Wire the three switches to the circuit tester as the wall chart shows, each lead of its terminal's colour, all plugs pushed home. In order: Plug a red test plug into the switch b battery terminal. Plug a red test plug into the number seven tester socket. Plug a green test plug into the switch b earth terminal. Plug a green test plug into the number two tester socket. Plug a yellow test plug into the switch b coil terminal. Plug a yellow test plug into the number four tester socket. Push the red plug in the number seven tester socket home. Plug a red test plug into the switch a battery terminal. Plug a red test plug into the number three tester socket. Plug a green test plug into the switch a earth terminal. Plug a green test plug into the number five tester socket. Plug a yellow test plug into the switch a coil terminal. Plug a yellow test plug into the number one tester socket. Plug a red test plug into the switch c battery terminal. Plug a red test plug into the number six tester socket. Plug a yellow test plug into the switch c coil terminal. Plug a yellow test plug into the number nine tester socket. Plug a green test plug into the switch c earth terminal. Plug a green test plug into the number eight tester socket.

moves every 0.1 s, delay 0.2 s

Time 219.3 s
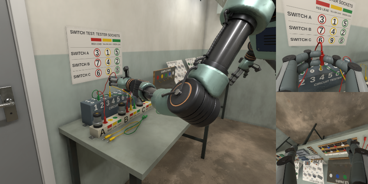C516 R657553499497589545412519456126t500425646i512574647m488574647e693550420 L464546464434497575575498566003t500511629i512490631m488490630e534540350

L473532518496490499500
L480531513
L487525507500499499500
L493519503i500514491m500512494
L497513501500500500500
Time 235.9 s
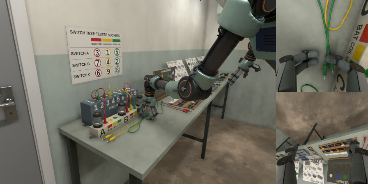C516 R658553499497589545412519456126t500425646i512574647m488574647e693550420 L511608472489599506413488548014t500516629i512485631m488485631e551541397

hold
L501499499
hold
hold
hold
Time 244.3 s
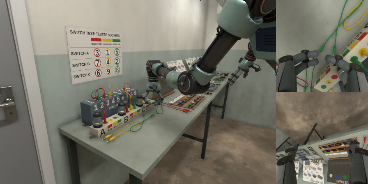C516 R658553499497589545412519456126t500425646i512574647m488574647e693550420 L520589477500600500401500517014t500516630i512485630m488485631e552537405

L500512501500519500500
L500516501500514500500
L500517500500508500500
L500513499
L500507499
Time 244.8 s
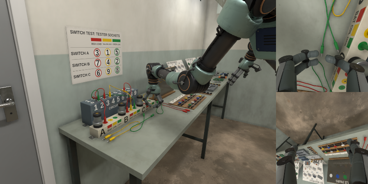C516 R658553499497589545412519456126t500425646i512574647m488574647e693550420 L520596478500600499414500551014t500516630i512485630m488485631e552537406

hold
hold
hold
hold
L501508498501501500500
L501517497
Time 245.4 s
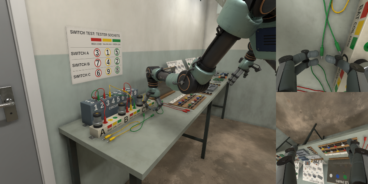C516 R658553499497589545412519456126t500425646i512574647m488574647e693550420 L520598479500600499414500551014t500516630i512485630m488485631e552537406

L501520497500501500500
L500517499
L500513500
L501509499
L501504499
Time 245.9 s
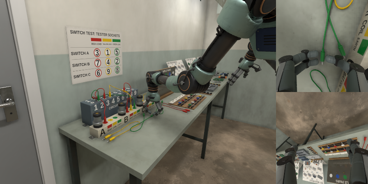C516 R658553499497589545412519456126t500425646i512574647m488574647e693550420 L520606478500600500415500552014t500516630i512485630m488485631e552537406

hold
L500500499
hold
hold
hold
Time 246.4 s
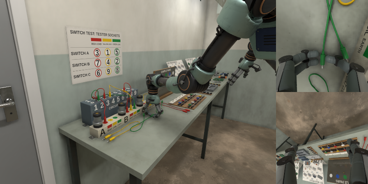C516 R658553499497589545412519456126t500425646i512574647m488574647e693550420 L520608478500600500415500552014t500516630i512485630m488485631e552537406

L501499500
hold
hold
hold
Lt500495500i500505500m500505500
hold
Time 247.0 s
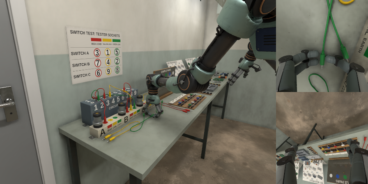C516 R658553499497589545412519456126t500425646i512574647m488574647e693550420 L521608478500600500415500552014t500516630i512485630m488485631e552537406

Lt500495500i500505500m500505500
Lt500500499i500501500m500501500
Lt500499498i500501499m500502499
Lt500496497i500503498m500503498
Lt500495496m500504497
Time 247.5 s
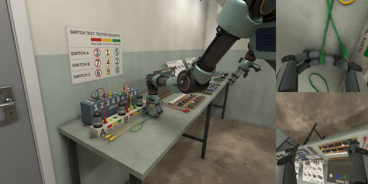C516 R658553499497589545412519456126t500425646i512574647m488574647e693550420 L521608478500600500415500552008t500514630i512488631m488488631e552537406

Lt500495497
Li500504498m500504498
hold
L500497499
L500496499
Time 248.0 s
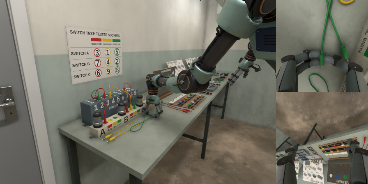C516 R658553499497589545412519456126t500425646i512574647m488574647e693550420 L521608478500600500415500552006t500512629i512488630m488489630e552537406

L500494499
L500491499
L501487499
L501485499
L501487499
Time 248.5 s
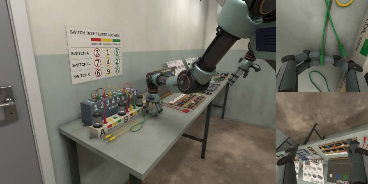C516 R658553499497589545412519456126t500425646i512574647m488574647e693550420 L521605478500600500415500552006t500512629i512489630m488489630e552537406

L500493499
L500497499
hold
hold
L500486498500497499500t500492497i500508496m500507497
L499472496501493497500t500488493i500512493m500511494
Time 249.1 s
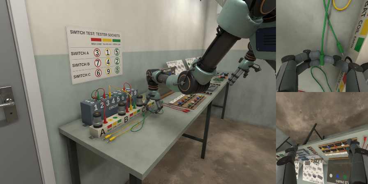C516 R658553499497589545412519456126t500425646i512574647m488574647e693550420 L521601478500600500415500552006t500512629i512489630m488489630e553537405

L496465494502487495500t500486492i500513492m500512493
L493466491502480492500m500513493
L492471489503475490500i500513492
L491478488503472489500
L490484487503470487500
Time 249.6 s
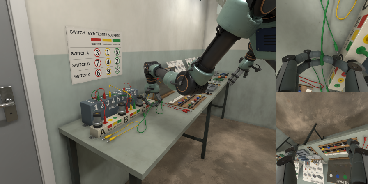C516 R658553499497589545412519456126t500425646i512574647m488574647e693550420 L518586475510599505404508527004t500511629i512489630m488490630e546538401

L490488488503470487500
L490490487503470487500
L490493487503469487500
L491494487502470487500
L491494487502470487500
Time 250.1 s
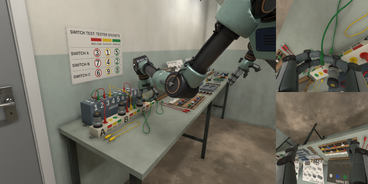C516 R658553499497589545412519456126t500425646i512574647m488574647e693550420 L514580470525595518407529478004t500511629i512490630m488490630e534538388

L490495487502470487500
L490496486502470486500
L491496486502470486500
L491495487502470486500
L491495487503471486500
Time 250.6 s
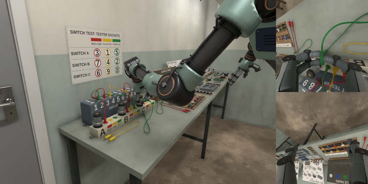C516 R657553499497589545412519456126t500425646i512574647m488574647e693550420 L508577463532586539446551432004t500511629i512490630m488490630e525536370

L491496487503471486500
L491496487503470485500
L491495487503471485500
L491495486504471485500
L491495487505472486500
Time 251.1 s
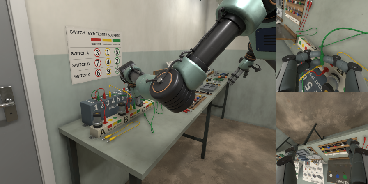C516 R657553499497589545412519456126t500425646i512574647m488574647e693550420 L503575458527577557497560420004t500511629i512490630m488490630e519530350

L491495487507472485500
L492495487509472485500
L491495486510472485500
L491494486512474486500
L490493485514474486500
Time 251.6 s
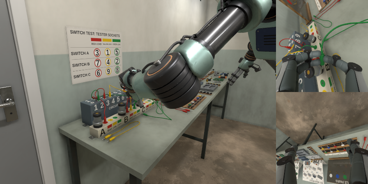C516 R657553499497589545412519456126t500425646i512574647m488574647e693550420 L496573451510562578557560444004t500511629i512490630m488490630e514517332

L490493484516475487500
L490493481518475487500
L490492480519476488500
L489492480520477487500
L489494483521478487500
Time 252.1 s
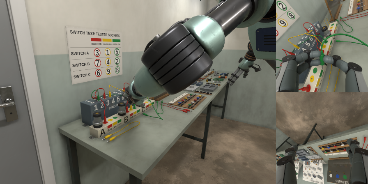C516 R657553499497589545412519456126t500425646i512574647m488574647e693550420 L489569442483538591587550495004t500511629i512490630m488490630e515508321

L487497485521479487500
L483502489521479487500
L478510497522481488500
L474518507522483488500
L474525518517488492500
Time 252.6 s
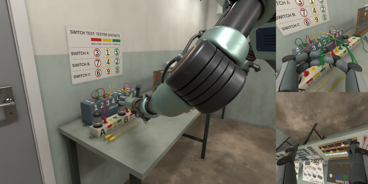C516 R657553499497589545412519456126t500425646i512574647m488574647e693550420 L480569436454511588588520543004t500511629i512490630m488490630e531524319

L476529526509494496500
L480528527504498498500
L484522524
L489516517t500485490i500513493
L492509511
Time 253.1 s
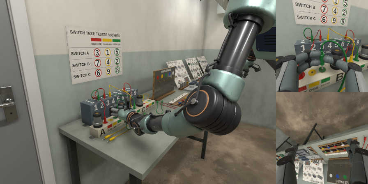C516 R657553499497589545412519456126t500425646i512574647m488574647e693550420 L468582447445500584584503555004t500511629i512490630m488490630e540542344

L496504505
hold
hold
hold
hold
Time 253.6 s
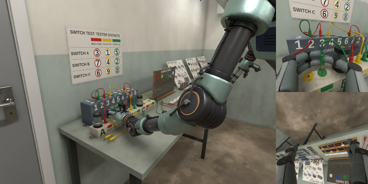C516 R657553499497589545412519456126t500425646i512574647m488574647e693550420 L465586451445500584584504555004t500511629i512489631m488490630e539543350

L501502499499500499500
L502505498
L502505498
L501504499
L501502499
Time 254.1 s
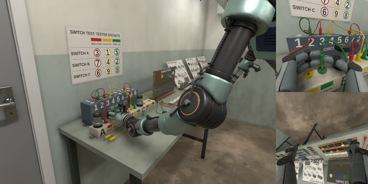C516 R657553499497589545412519456126t500425646i512574647m488574647e693550420 L466588451445502584584503555004t500511629i512489631m488490630e539543350

L501502499
L500501500
L500501501
L500501501
L499501501
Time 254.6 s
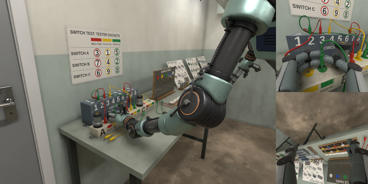C516 R658553499497589545412519456126t500425646i512574647m488574647e693550420 L465589451445501584584503555004t500511629i512489631m488490630e539543351

L500500500
L502500498
L502501498
L501502499
hold
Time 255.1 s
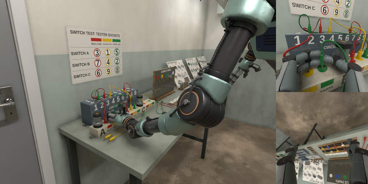C516 R658553499497589545412519456126t500425646i512574647m488574647e693550420 L465590451445501584584503555004t500511629i512490631m488490630e539544352

L501501499
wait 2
L501505499
L502509499
L502512499
L501512499
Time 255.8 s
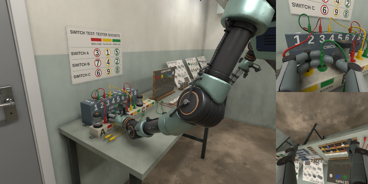C516 R658553499497589545412519456126t500425646i512574647m488574647e693550420 L465591452445501584584503555004t500511629i512490631m488490631e540544354

L500514499
L500515499499499499500
L500513499
L501514497
L501515498
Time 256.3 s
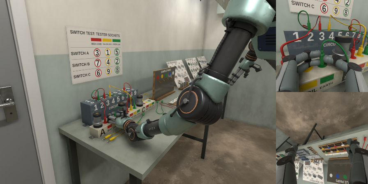C516 R658553498497589545412519456126t500425646i512574647m488574647e693550420 L466593452445500583583505555004t500511629i512489631m488490631e540544357

L500514498
L500509498
L500505498
L500502498
L500500499
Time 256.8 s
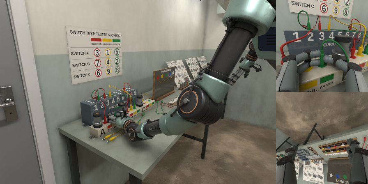C516 R658553498497589545412519456126t500425646i512574647m488574647e693550420 L466593452445501584583505555004t500511629i512489631m488490631e540544356

L501500499
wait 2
Lt500487491i500512493m500512493
Lt500494495i500505496m500506496
Lt500502499i500498499m500498499
Lt500505501i500495500m500496500
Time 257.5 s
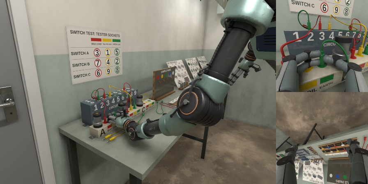C516 R658553499497589545412519456126t500425646i512574647m488574647e693550420 L466593452445501583583504555004t500511629i512490631m488489631e540544355

Lt500505501m500496500
Lt500505501i500496500m500496500
Lt500503501i500499500
L500500499m500497500
L502499496t500502501
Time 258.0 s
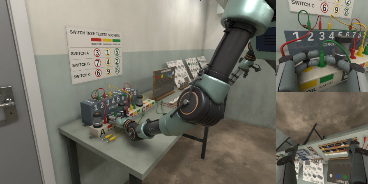C516 R658553499497589545412519456126t500425646i512574647m488574647e693550420 L466593451445501583583504555014t500516629i512484630m488485630e540544355

L505499492
L510498485t500501500m500499501
L515495478t500499500
L520491470
L525485464m500501500
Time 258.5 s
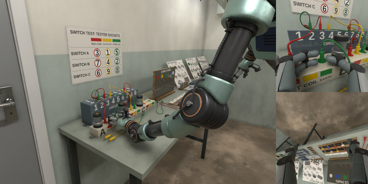C516 R657553499497589545412519456126t500425646i512574647m488574647e693550420 L470592444445502583583503555016t500517630i512485630m488483631e542544347

L529479462497502503500m500502499
L531472465491505507500
L530474478485510510500m500501500
L524482494481514513500
L518490507479516516500
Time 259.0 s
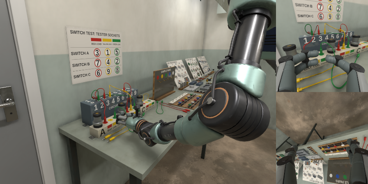C516 R658553499497589545412519456126t500425646i512574647m488574647e693550420 L485581428453511587587521545015t500517630i512485630m488485631e541531320

L515495515478518516500
L513498519477520515500
L511500520478520513500
L511502522477520513500
L510503522478519513500
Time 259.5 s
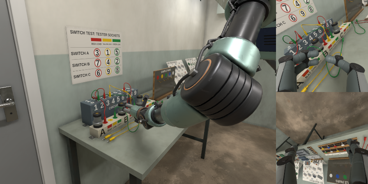C516 R657553499497589545412519456126t500425646i512574647m488574647e693550420 L492580436475534591585553503015t500517630i512485630m488485631e528520318

L511502523478521513500
L511502522479522513500
L511501521480523514500
L511501520481523514500
L511501519482524514500
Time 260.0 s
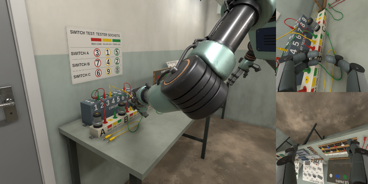C516 R657553499497589545412519456126t500425646i512574647m488574647e693550420 L498583448495563577561564452015t500517630i512485630m488485631e523525329

L510501518484525513500
L510501518484526512500
L510501517484526511500
L510501517485526511500
L510501518485527511500
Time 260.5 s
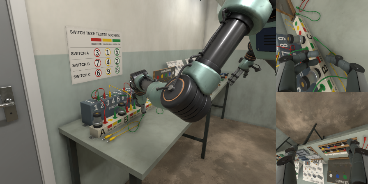C516 R657553499497589545412519456126t500425646i512574647m488574647e693550420 L504584457508583555515553417015t500517630i512485630m488485631e528537351

L509501517484527510500
L508501518484527510500
L507502519484528510500
L505503520485528509500
L501505521486526509500
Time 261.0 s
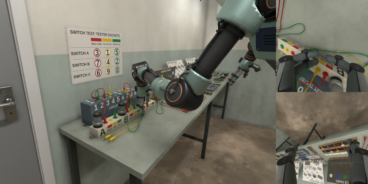C516 R657553499497589545412519456126t500425646i512574647m488574647e693550420 L508586466511596524462526412015t500517630i512485630m488485631e537541382

L495507522487523509500
L491511521490519508500
L488515518493513506500
L490517512497508504500
L495515505499503502500
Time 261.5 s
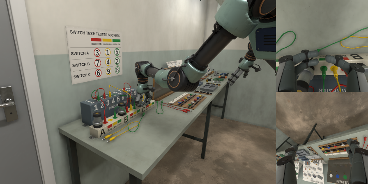C516 R658553499497589545412519456126t500425646i512574647m488574647e693550420 L504593478501600500428501431015t500517630i512485630m488485631e541532406

L500512499
hold
hold
hold
hold
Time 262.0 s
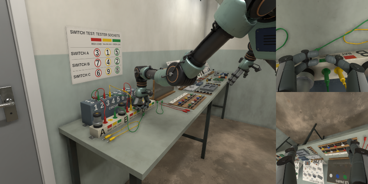C516 R658553499497589545412519456126t500425646i512574647m488574647e693550420 L504597479500600500427500432015t500517630i512485630m488485631e541530409

hold
L500504499
L500510499500501500500
L500512499500502500500
L500512500
L500512499
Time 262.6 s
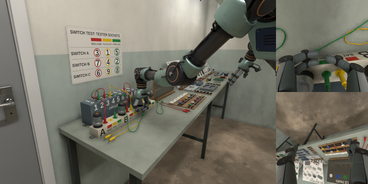C516 R658553499497589545412519456126t500425646i512574647m488574647e693550420 L503602479500600499425500433015t500517630i512485630m488485631e541530410

L501512499
L501510499
L501507499
L506503498500495500500
L513501496500490500500t500499499
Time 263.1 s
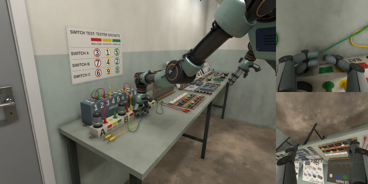C516 R658553499497589545412519456126t500425646i512574647m488574647e693550420 L504607479500600500426500433014t500516630i512485630m488485630e541528411

L517501494500488500500
L518501494500488500500
L518501495500488500500
L519501495500488500500
L518501494499487500500
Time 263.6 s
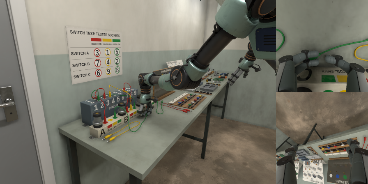C516 R658553499497589545412519456126t500425646i512574647m488574647e693550420 L511607477500600501441500419013t500516629i512485630m488486630e546534407

L517501494499488500500m500498502
L511500496
L505499497500497499500t500500501i500500501
L502495498m500498502
L500488499m500499500
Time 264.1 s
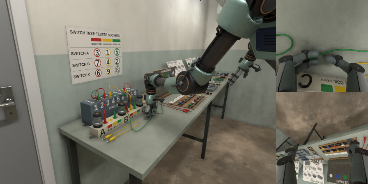C516 R658553499497589545412519456126t500425646i512574647m488574647e693550420 L517607476500600500454500411014t500516629i512485631m488485631e550538404

L500482499m500500499
L501481499m500501499
L501487499i500500499
L500495499
hold
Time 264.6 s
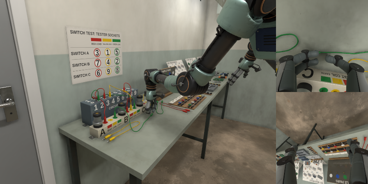C516 R658553499497589545412519456126t500425646i512574647m488574647e693550420 L518600476500600500454500411014t500516630i512485631m488485631e551538403

hold
hold
hold
L501490499500504500500
L501482500500510500500
L502482500500516501500
